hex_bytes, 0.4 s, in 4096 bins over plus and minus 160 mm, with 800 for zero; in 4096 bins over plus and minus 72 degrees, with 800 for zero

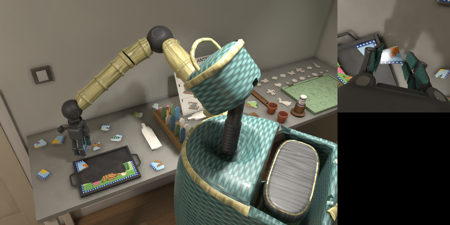R -418 992 960, 0 100 0, 15 0 99, 59. Base. Camera 1057, 0 63 78, 100 1 0

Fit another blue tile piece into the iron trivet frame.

7447438277F98003DE8EC800800800
